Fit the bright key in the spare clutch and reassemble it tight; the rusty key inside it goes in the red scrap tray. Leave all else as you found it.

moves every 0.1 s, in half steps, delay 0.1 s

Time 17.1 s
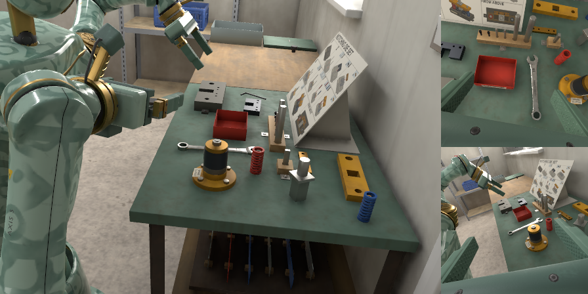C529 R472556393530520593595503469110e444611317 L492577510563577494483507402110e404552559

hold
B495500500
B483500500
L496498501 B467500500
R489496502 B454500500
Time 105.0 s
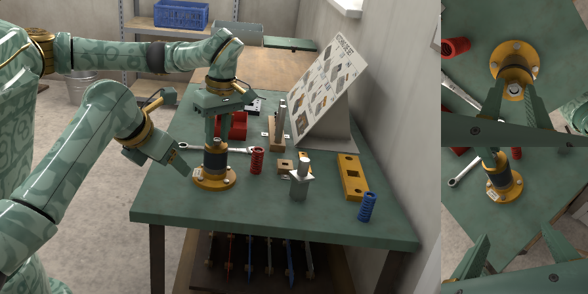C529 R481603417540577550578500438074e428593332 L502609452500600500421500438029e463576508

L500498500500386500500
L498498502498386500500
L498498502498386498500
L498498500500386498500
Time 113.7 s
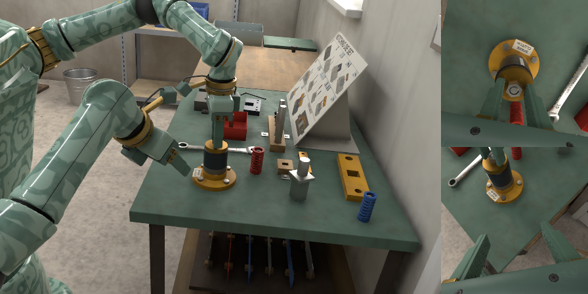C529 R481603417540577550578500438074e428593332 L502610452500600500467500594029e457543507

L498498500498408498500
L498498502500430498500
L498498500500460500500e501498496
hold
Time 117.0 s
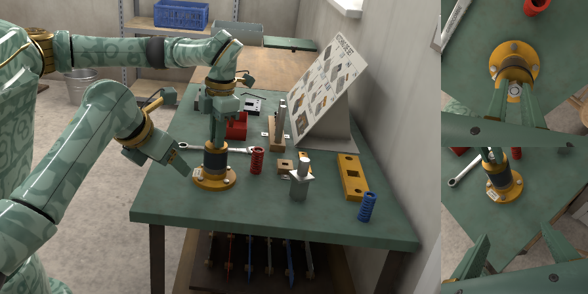C529 R481603417540577550578500438074e428593332 L502610452500600499524499403018e463574509

L498500500502614500500
L498498500502614500500e501508496
L498498500502614500500e500494500
L498498500502610500500e500496500
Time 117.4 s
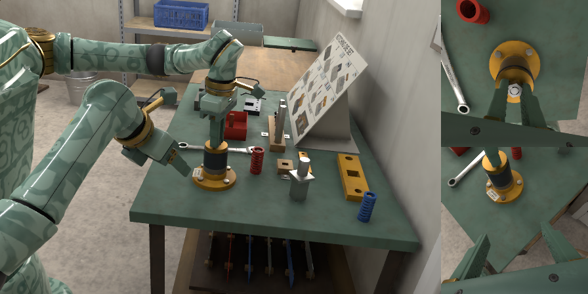C529 R481603417540577550578500438074e428593332 L502610452500600499453500412018e463577508

L498498502502592500500e500496500
L498498500502570500511
L498498500502538500500
L498498500502514500500
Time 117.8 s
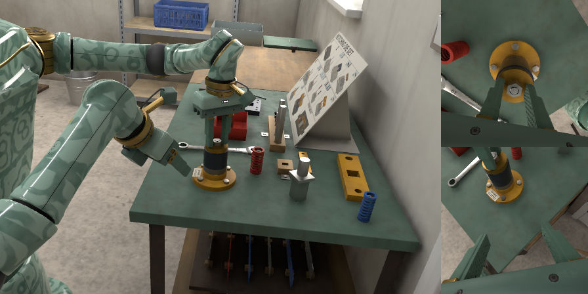C529 R481603417540577550578500438074e428593332 L502610452500600500410500456029e463578508

hold
hold
hold
L498498502500452500500
L498500502498406500500
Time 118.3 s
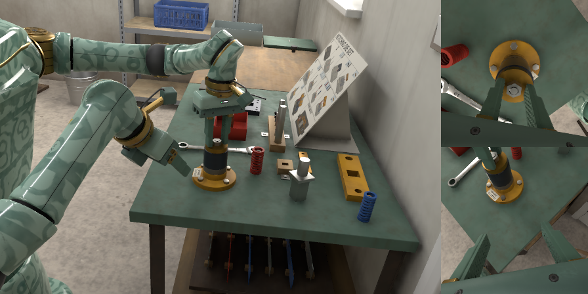C529 R481603417540577550578500438074e428593332 L502610452500600500411500454029e463576508

L500498502498388498500
L500498500500388498500
L500498500500386498500
L498498500498386500500
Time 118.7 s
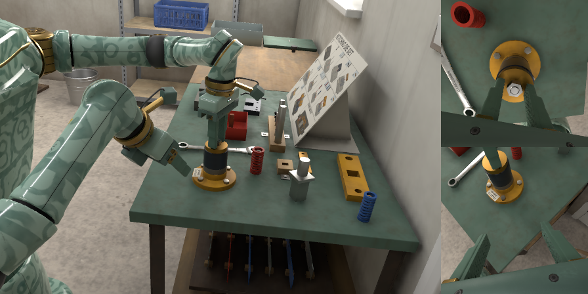C529 R481603417540577550578500438074e428593332 L502610452500600500462500407029e462571510

L498498502498386500500
L498498502500386498500
L498498500500388498500
L498498500498388498500
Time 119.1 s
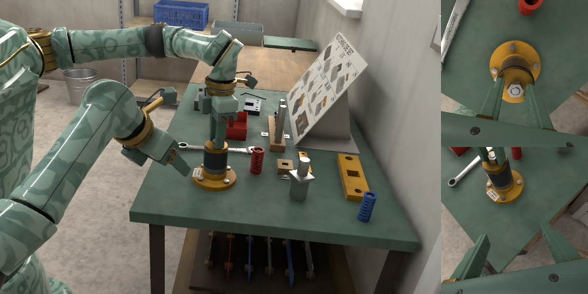C529 R481603417540577550578500438074e428593332 L502610452500600500544500410029e462564511

L500498500498386500500
L500498502498386500500
L498498500500386500500
L498498500500388500500
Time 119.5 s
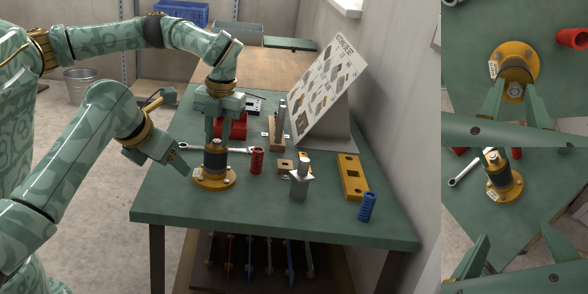C529 R481603417540577550578500438074e428593332 L502610452500600500596500472029e461558511

L498498500498386498500
L500498502498386498500
L498498502498388500500
L498498500498388500500e492464490
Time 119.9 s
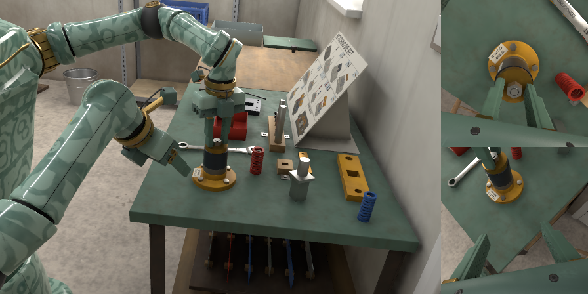C529 R481603417540577550578500438074e428593332 L502610452500600500585500552029e459551511

L498498500500386498500
L498498500500386500500
L498498500498386500500e494478491
L500498500498388498500e496490497
